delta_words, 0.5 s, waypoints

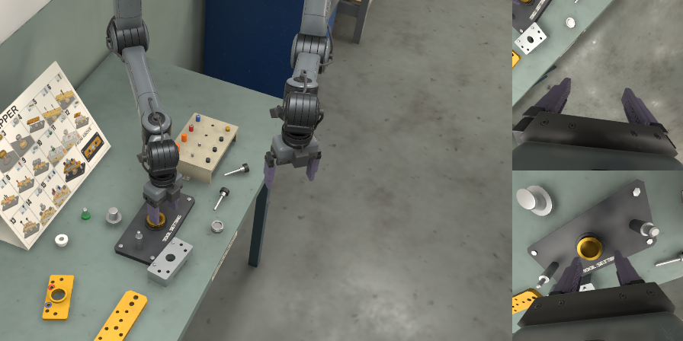R -124 1402 1194, 0 100 0, 63 0 78, 58. L 177 1167 1120, 0 100 0, 95 0 31, 94. Base. Camera 1461, 6 72 70, 100 -8 0

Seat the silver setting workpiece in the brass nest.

R right 123 up 12 near 1 ccw 15 close 8 L right 0 B500500500
